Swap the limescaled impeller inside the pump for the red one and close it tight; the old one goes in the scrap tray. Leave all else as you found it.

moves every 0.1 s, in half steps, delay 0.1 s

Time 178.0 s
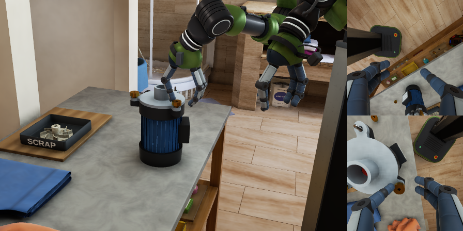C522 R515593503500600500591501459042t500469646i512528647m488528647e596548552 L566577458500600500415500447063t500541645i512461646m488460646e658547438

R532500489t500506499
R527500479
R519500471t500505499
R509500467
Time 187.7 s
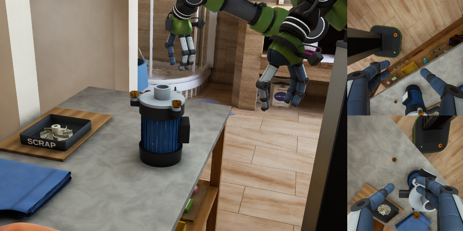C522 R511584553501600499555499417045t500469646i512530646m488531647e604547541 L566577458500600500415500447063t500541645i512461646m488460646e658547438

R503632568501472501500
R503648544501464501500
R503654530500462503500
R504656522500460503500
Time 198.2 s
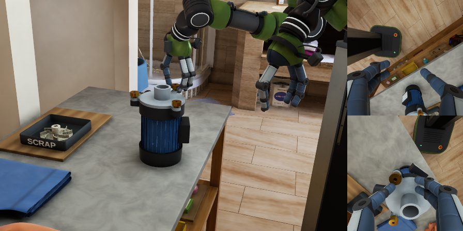C522 R510593531500600499567500426043t500468646i512528646m488528647e603547547 L566577458500600500415500447063t500541645i512461646m488460646e658547438

R527500524
R530498514t500502500
R531498504t500504500
R531500496t500505499
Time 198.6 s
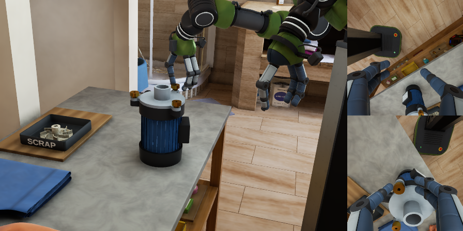C522 R514593535500600499567500425044t500467646i512528646m488528647e608546548 L566577458500600500415500447063t500541645i512461646m488460646e658547438

R528500487t500505499
R522500479t500506499
R516500471t500507499
R507500466t500507499
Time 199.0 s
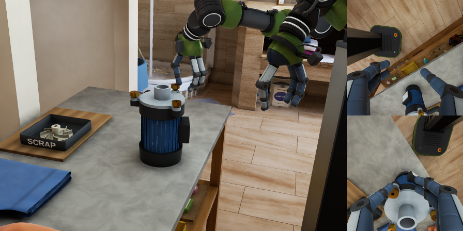C522 R518593532500600500566500425042t500469646i512528646m488528647e610545551 L566577459500600500415500447063t500541645i512461646m488460646e658547438

R496500463t500506499
R482500467
R473500473t500501500
R470500486t500498501
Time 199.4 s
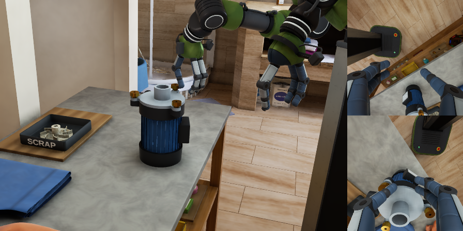C522 R516593527500600500566500425036t500475645i512528646m488528647e606546551 L566577458500600500415500447063t500541645i512461646m488460646e658547438

R470500497t500496501
R473500508
R477500517t500495501
R480500525t500494501
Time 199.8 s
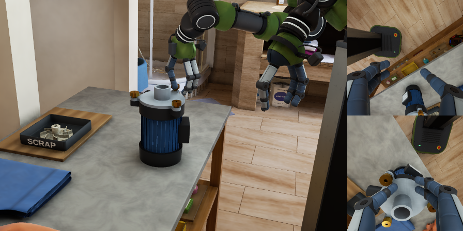C522 R512593526500600499567499425035t500476645i512528646m488528647e602547549 L566577458500600500415500447063t500541645i512461646m488460646e658547438

R487500532t500492501
R497500536t500491501
R509500538t500491501
R514502532
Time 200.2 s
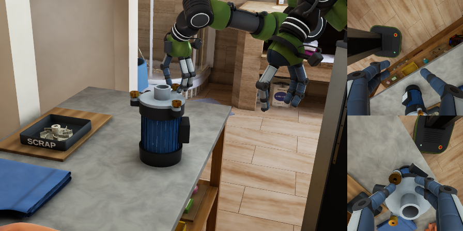C522 R510593531500600499567500426042t500469646i512528646m488528647e603547547 L566577458500600500415500447063t500541645i512461646m488460646e658547438

hold
Rt500501500
R503498500t500504500
hold
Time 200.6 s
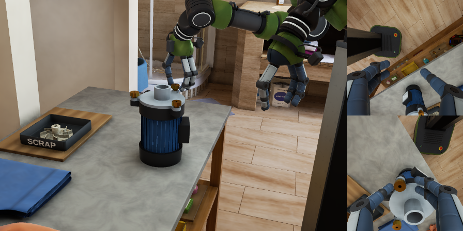C522 R511593534500600499567500425043t500468646i512528646m488528647e604547547 L566577458500600500415500447063t500541645i512461646m488460646e658547438

hold
R512500505t500503500
R522500509t500504499
R531500507
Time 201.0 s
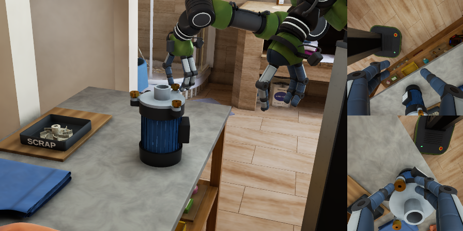C522 R512593534500600500567500425042t500469646i512528646m488528647e606546548 L566577458500600500415500447063t500541645i512461646m488460646e658547438

R535498500
R534500490t500505499
R529500480t500506499
R519500474
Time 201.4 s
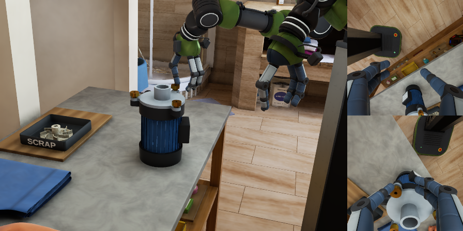C522 R517593534500600500566500425042t500469646i512528646m488528647e610545550 L566577458500600500415500447063t500541645i512461646m488460646e658547438

R511500467t500506499
R499500466t500505499
R489500465
R479500473
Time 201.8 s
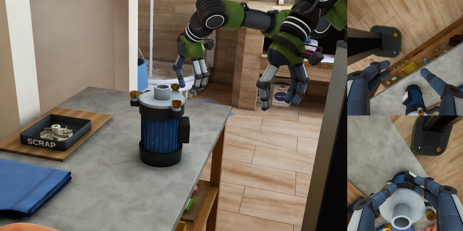C522 R518593529500600500566500425036t500475644i512528646m488528647e608545552 L566577458500600500415500447063t500541645i512461646m488460646e658547438

R474500481t500498501
R471498493t500496501
R472498501
R472498513t500494501
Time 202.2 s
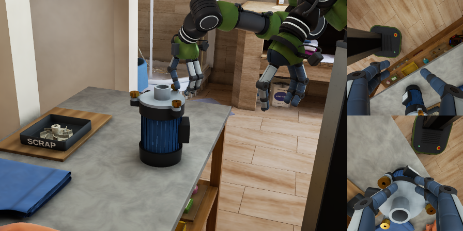C522 R514593526500600499567499425034t500477645i512528646m488528647e603547550 L566577458500600500415500447063t500541645i512461646m488460646e658547438

R475500521t500492501
R483500530t500491502
R493500534t500491502
R504500537t500492501
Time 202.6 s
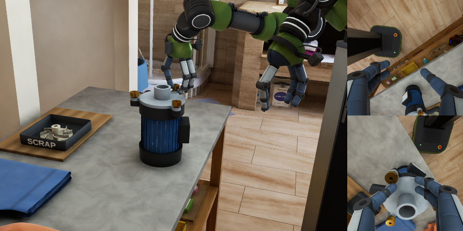C522 R510593529500600499567499426039t500471646i512528646m488528647e602547547 L566577458500600500415500447063t500541645i512461646m488460646e658547438

R514500535t500494501
R522500529
R528500520t500501500
R530500509t500504499
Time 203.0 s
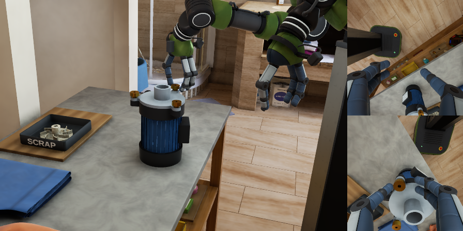C522 R512593534500600499567499425045t500466646i512528646m488528647e606546548 L566577458500600500415500447063t500541645i512461646m488460646e658547438

R531498499t500505499
R531500490t500505499
R528500482
R520500475t500506499
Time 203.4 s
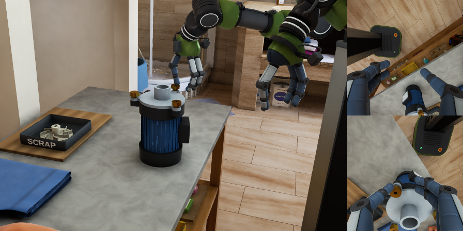C522 R517593534500600500566500425044t500467646i512528646m488528647e610545550 L566577458500600500415500447063t500541645i512461646m488460646e658547438

R511500467t500507499
R500500465t500507499
R489498465
R478498471
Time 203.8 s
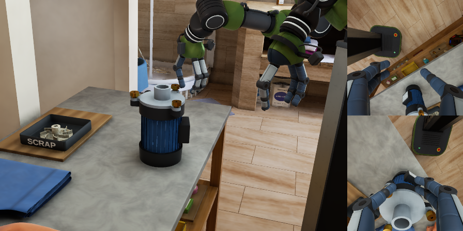C522 R518593529500600500566500425036t500474645i512528646m488528647e608545552 L566577458500600500415500447063t500541645i512461646m488460646e658547438

R472500480t500499500
R470500491t500497501
R470500503t500496501
R472498513t500495501
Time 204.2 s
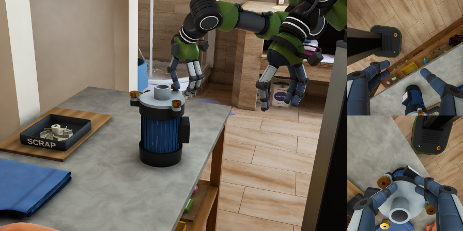C522 R513594526500600500567500425034t500476645i512528646m488528647e603547550 L566577458500600500415500447063t500541645i512461646m488460646e658547438

R475500521t500493501
R484500529t500492502
R493500534t500491502
R504500537t500491501
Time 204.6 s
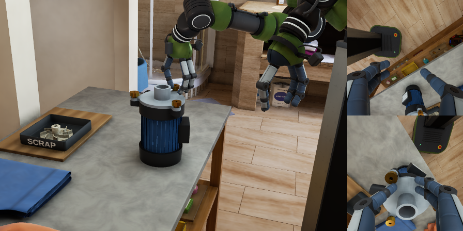C522 R510593529500600499567499426038t500473646i512528646m488528647e602547547 L566577458500600500415500447063t500541645i512461646m488460646e658547438

R514500535
R515500525
Rt500501500
Rt500504500
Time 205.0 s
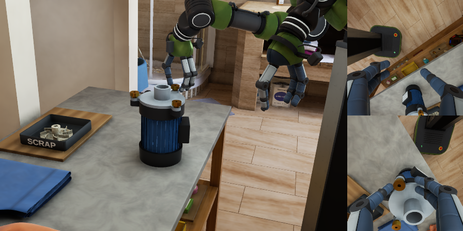C522 R511594534500600499567499425045t500466646i512528646m488528647e605546547 L566577458500600500415500447063t500541645i512461646m488460646e658547438

Rt500505500
hold
Rt500504499
R506500503t500504499
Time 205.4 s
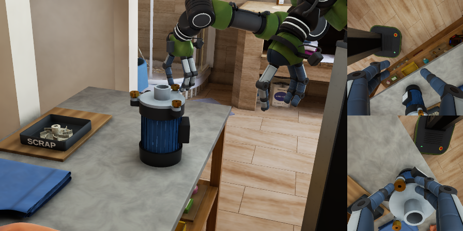C522 R511594534500600500567500425042t500469646i512528646m488528647e605546547 L566577458500600500415500447063t500541645i512461646m488460646e658547438

R516498506t500504499
R526498507t500504499
R533498503
R535500494t500505499
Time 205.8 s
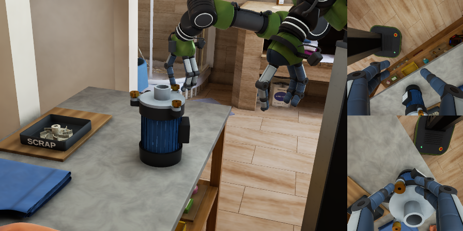C522 R514593535500600500567500425042t500469646i512528646m488528647e607546548 L566577458500600500415500447063t500541645i512461646m488460646e658547438

R533500484
R526500478t500506499
R516500471t500507499
R504500466
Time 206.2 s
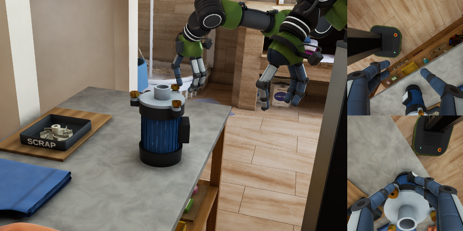C522 R518593532500600500566500425039t500472645i512528646m488528647e610545551 L566577459500600500415500447063t500541645i512461646m488460646e658547438

R494500465
R485500470
R478500477t500499501
R474500487t500496501
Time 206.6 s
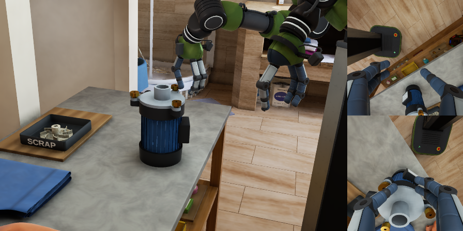C522 R516594527500600500566500425035t500475645i512528646m488528647e606546551 L566577458500600500415500447063t500541645i512461646m488460646e658547438

R471500496
R472498507t500495501
R472498515t500493501
R478500526t500492501
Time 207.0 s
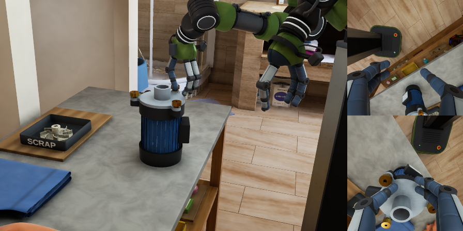C522 R512594526500600499567499425034t500476645i512528646m488528647e602547549 L566577458500600500415500447063t500541645i512461646m488460646e658547438

R486500533t500491501
R499500537t500491501
R510500536t500492501
R520500532
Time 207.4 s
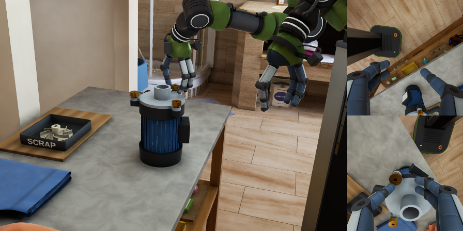C522 R510594531500600499567500426044t500467646i512528646m488528647e603547547 L566577458500600500415500447063t500541645i512461646m488460646e658547438

R527500524t500499500
R529500513t500503500
R531500504t500505500
R529500494t500505500
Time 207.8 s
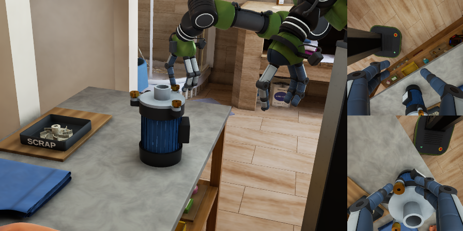C522 R514594535500600499567500425044t500467646i512528646m488528647e608546548 L566577458500600500415500447063t500541645i512461646m488460646e658547438

R528500487t500505499
R523500478t500506499
R516500471t500507499
R507498466t500508499
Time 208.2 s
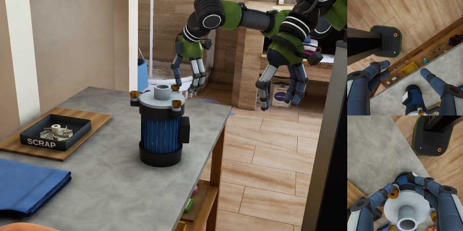C522 R518594532500600500566500425041t500470646i512528646m488528647e610545551 L566577459500600500415500447063t500541645i512461646m488460646e658547438

R496498466t500505499
R487490469
R489480479
R478476509t500497501
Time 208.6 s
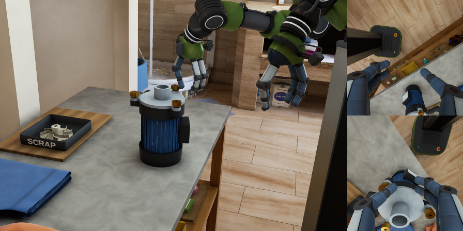C522 R517593527500600500566500425036t500475645i512528646m488528647e606546552 L566577458500600500415500447063t500541645i512461646m488460646e658547438

R453484552
R441504568500476500500
R455526551500436500500t500498500
R478532524500398500500
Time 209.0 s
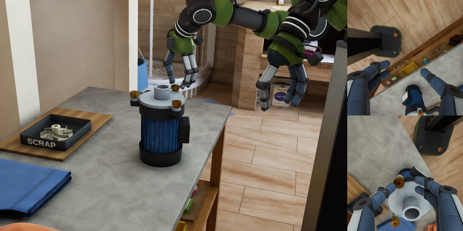C522 R509592535501600499575499434039t500472646i512528646m488528647e605546546 L566577458500600500415500447063t500541645i512461646m488460646e658547438

R496524507501380501500
R500508500499392504500
R500500500500430506500
hold
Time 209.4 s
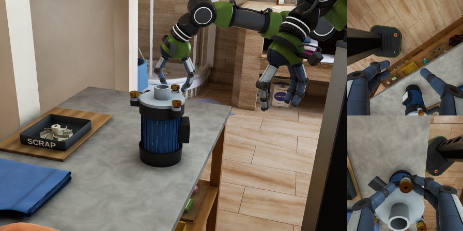C522 R509595536501600500599499488040t500471646i512528646m488528647e611545543 L566577458500600500415500447063t500541645i512461646m488460646e658547438

hold
hold
hold
hold
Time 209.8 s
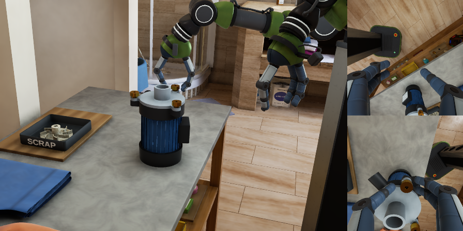C522 R508595536500600500600500492040t500471646i512528646m488528647e612545543 L566577458500600500415500447063t500541645i512461646m488460646e658547438

hold
R503498500
R504498498
hold
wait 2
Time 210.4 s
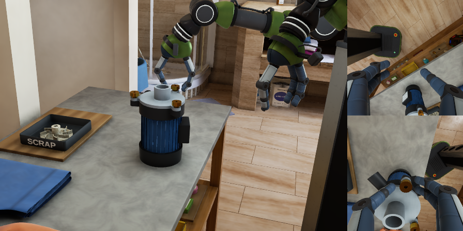C522 R509595536500600500600500492040t500471646i512528646m488528647e612545543 L566577458500600500415500447063t500541645i512461646m488460646e658547438

Rt500503500i500497500m500496500
Rt500505500i500496500m500494500
Rt500505500i500496500
Rt500505500i500496501m500494500
Rt500505500i500496501m500494500
Rt500505500i500495500m500494500
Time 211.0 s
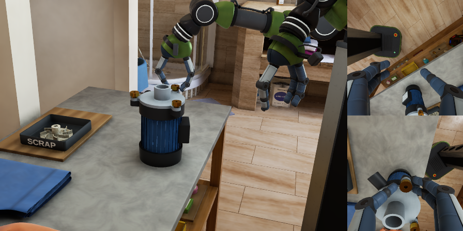C522 R509595536500600500600500492028t500477645i512523647m488521647e612545543 L566577458500600500415500447063t500541645i512461646m488460646e658547438

Rt500505500i500494500m500494500
Rt500505500i500494500m500494500
Rt500505500i500494500m500499500
Rt500500499i500497500
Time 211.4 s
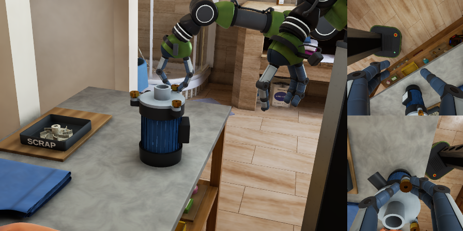C522 R509595536500600500600500492018t500482646i512517647m488516648e612545543 L566577458500600500415500447063t500541645i512461646m488460646e658547438

R501500501t500506498i500495498m500494498
Rt500511495i500492496m500489496
R501500501500502500500t500512495i500491496m500489496
R501500501500528500500
R501498501499560499500t500511496
R503498503500588500500
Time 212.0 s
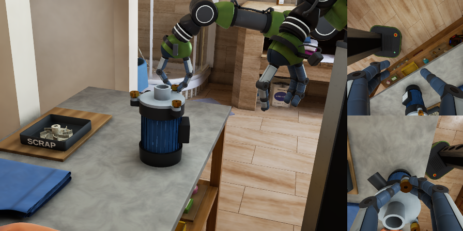C522 R509595536500600500599500485015t500483645i512516646m488515647e611545544 L566577458500600500415500447063t500541645i512461646m488460646e658547438

R503498503500598500500
R503498503501602501500
R503498503501602501500t500513495i500492497m500489496
R503498503501602501500
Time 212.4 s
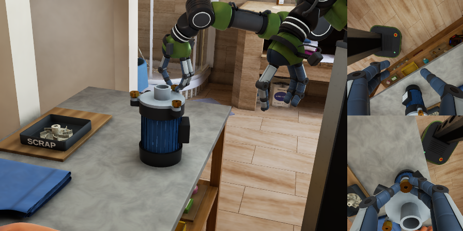C522 R509595536500600499576499435015t500483645i512515646m488515647e605546546 L566577458500600500415500447063t500541645i512461646m488460646e658547438

R503498503500602500500
R503498503501602499500i500491497m500488496
R504498501501598499500t500514495m500487495
R504498501501572499500i500490497m500486495
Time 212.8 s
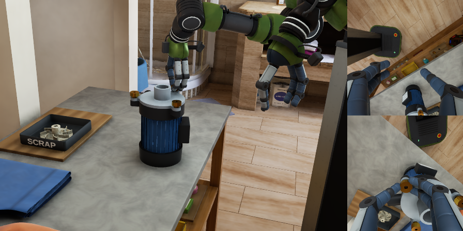C522 R509595536499600499527499404015t500483645i512515646m488515647e595548544 L566577458500600500415500447063t500541645i512461646m488460646e658547438

Rt500515494i500489496m500485494
hold
hold
hold
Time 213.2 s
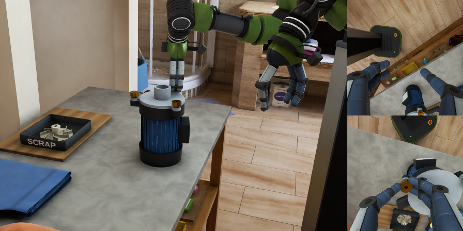C522 R509595536500600500504500400015t500484645i512515646m488515647e593549543 L566577458500600500415500447063t500541645i512461646m488460646e658547438

Rt500508497i500494498m500492497
Rt500501500i500499500m500499500
Rt500499500i500501500m500501500
Rt500497500i500503500m500502500
Rt500496500i500504500m500503500
Rt500493500i500507500m500508500
Rt500485500i500516500m500517499
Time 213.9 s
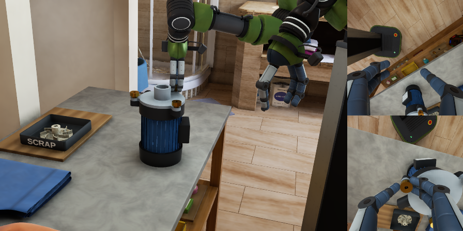C522 R509595536500600500503500400023t500480645i512519647m488519647e593549543 L566577458500600500415500447063t500541645i512461646m488460646e658547438

Rt500485500i500516500m500517499
Rm500511499
Ri500505500
Rm500501500
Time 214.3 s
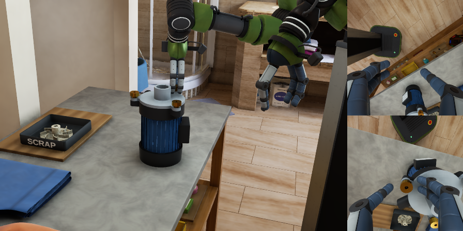C522 R509595536500600500503500400053t500465645i512535647m488535647e592549543 L566577458500600500415500447063t500541645i512461646m488460646e658547438

hold
R501490501500496500500
R501470501500484500500
R499446507500474500500
R492424520500470500500
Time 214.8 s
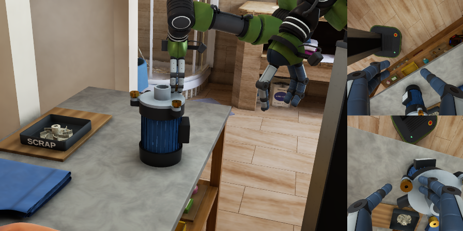C522 R509593537500600500508500400055t500464645i512535647m488536647e593549543 L566577458500600500415500447063t500541645i512461646m488460646e658547438

R483414539
R473410562500496500500
R466418575500508500500
R466428572500512500500
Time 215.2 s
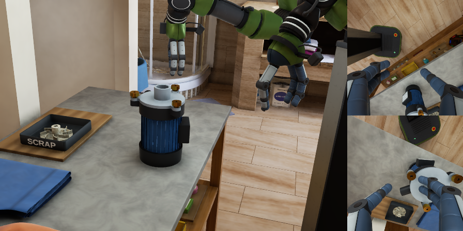C522 R506579543500600499518499402055t500464645i512535647m488536647e589549541 L566577458500600500415500447063t500541645i512461646m488460646e658547438

R474446558501512501500
R486468533
hold
hold
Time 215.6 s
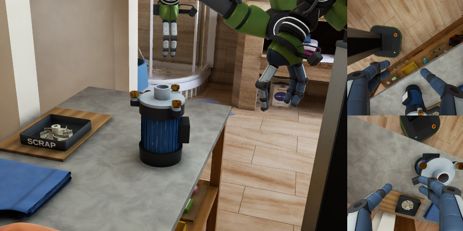C522 R502571552500600499512500401055t500464645i512535647m488536647e583549540 L566577458500600500415500447063t500541645i512461646m488460646e658547438

R503498500500500500500
hold
hold
hold
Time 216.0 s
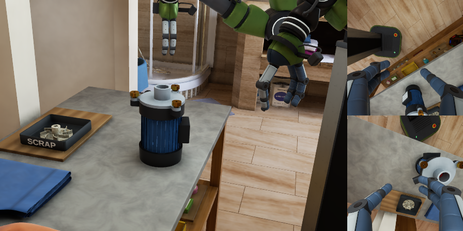C522 R502570552500600500512500401055t500464645i512535647m488536647e583549540 L566577458500600500415500447063t500541645i512461646m488460646e658547438

hold
hold
hold
hold
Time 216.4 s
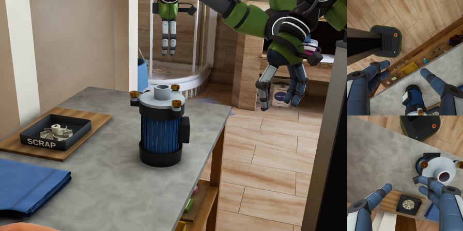C522 R502570552500600500512500401055t500464645i512535647m488536647e583549540 L566577458500600500415500447063t500541645i512461646m488460646e658547438

hold
hold
hold
hold
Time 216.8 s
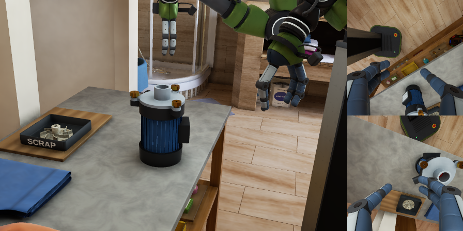C522 R502570552500600500512500401055t500464645i512535647m488536647e583549540 L566577458500600500415500447063t500541645i512461646m488460646e658547438

done
